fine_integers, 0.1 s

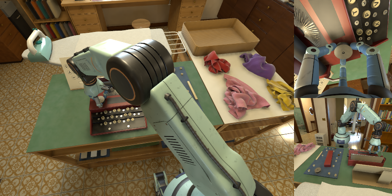R 464 396 918, 0 1 -100, -61 79 0, 42, tips 0 -28 147, 26 15 147, -25 15 146. Base. Head -8 56. Camera 43 200 1515, 55 -8 -83, -14 -99 0
46356,39625,91804,-10081,29682,74,4164,0,-2751,14657,2561,1478,14658,-2539,1478,14604,0,0,0,-1381,9800

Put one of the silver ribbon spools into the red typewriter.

46342,39657,91953,-7802,30434,-35,2652,0,-2109,14447,1580,977,14345,-1570,984,14248,15,-6,-1,-1379,9781
